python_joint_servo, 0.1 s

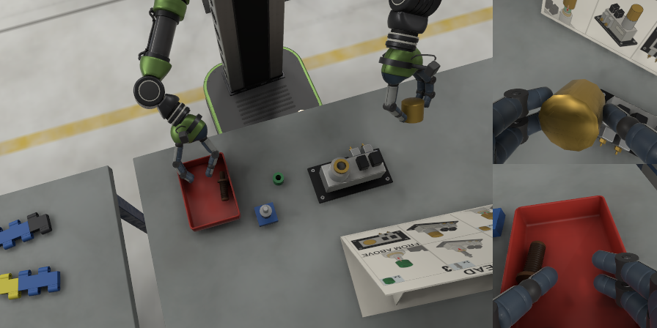R joints 34 -12 85 68 -67 16, 498 -331 59, 81 -11 -58, -14 -99 0, 30, tips 0 -24 145, 12 23 147, -12 23 147. L joints -5 -5 113 27 -61 97, 574 169 212, 58 20 -79, 33 -95 0, 41, tips 0 31 145, 12 -27 145, -12 -28 145. Torso joints 808. Base. Camera 868 -265 1044, -34 5 -94, 33 94 -6
right.servo_j([0.601, -0.211, 1.485, 1.186, -1.173, 0.285])
right.gripper.move(0.030)
right.move_thumb(0.000, -0.024, 0.145)
right.move_index(0.012, 0.023, 0.147)
right.move_middle(-0.012, 0.023, 0.147)
left.servo_j([-0.086, -0.092, 1.966, 0.469, -1.073, 1.690])
left.gripper.move(0.041)
left.move_thumb(0.000, 0.031, 0.145)
left.move_index(0.012, -0.027, 0.145)
left.move_middle(-0.012, -0.028, 0.145)
torso.move(0.808)
base.move(0.000, 0.000, 0.000)

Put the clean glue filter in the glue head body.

right.servo_j([0.588, -0.253, 1.607, 1.132, -1.193, 0.403])
right.move_thumb(0.000, -0.024, 0.146)
right.move_index(0.012, 0.023, 0.146)
left.servo_j([-0.086, -0.093, 1.969, 0.469, -1.075, 1.691])
left.gripper.move(0.027)
left.move_thumb(0.000, -0.002, 0.132)
left.move_index(0.012, -0.002, 0.136)
left.move_middle(-0.012, -0.001, 0.136)
